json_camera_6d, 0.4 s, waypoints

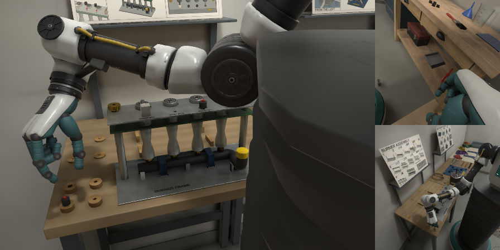R -225 82 499, 23 94 27, -61 35 -71, 21, tips 15 22 124, 16 72 125, 6 44 75, -10 41 66, -21 39 60. Base. Camera 393, -2 -90 -44
{"arm": {"position": [-0.225, 0.082, 0.499], "rotation": [0.755, 0.002, -0.656, -0.614, 0.353, -0.706], "gripper": 0.021, "thumb": [0.015, 0.022, 0.124], "index": [0.016, 0.072, 0.125], "middle": [0.006, 0.044, 0.075], "ring": [-0.010, 0.041, 0.066], "little": [-0.021, 0.039, 0.060]}, "base": [0.000, 0.000, 0.000]}

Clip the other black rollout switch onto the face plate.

{"arm": {"position": [-0.251, 0.118, 0.532], "rotation": [0.761, 0.030, -0.648, -0.614, 0.357, -0.704], "gripper": 0.021, "thumb": [0.015, 0.023, 0.124], "index": [0.015, 0.072, 0.125], "middle": [0.006, 0.043, 0.074], "ring": [-0.010, 0.041, 0.065], "little": [-0.022, 0.039, 0.059]}, "base": [0.000, 0.000, 0.000]}
